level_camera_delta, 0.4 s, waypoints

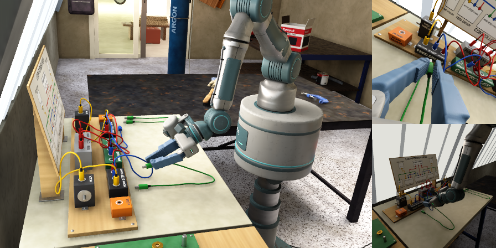R -74 564 1038, -82 51 -25, -37 -15 92, 12. Base. Camera 655, 3 38 92, 100 -7 0

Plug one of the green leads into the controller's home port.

R475443502522460476488 B500500500
